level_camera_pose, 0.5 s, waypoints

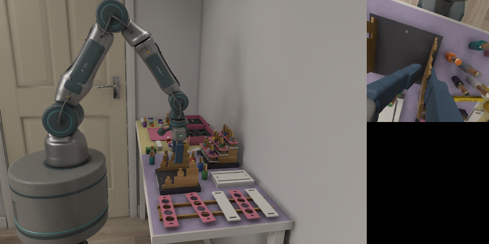R -11 463 1047, 1 100 0, -20 0 98, 16. Base. Camera 1305, 1 28 96, 100 -3 0
R497616512501600500480500598016 B500500500

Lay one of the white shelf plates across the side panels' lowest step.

R498597514502600498480502598016
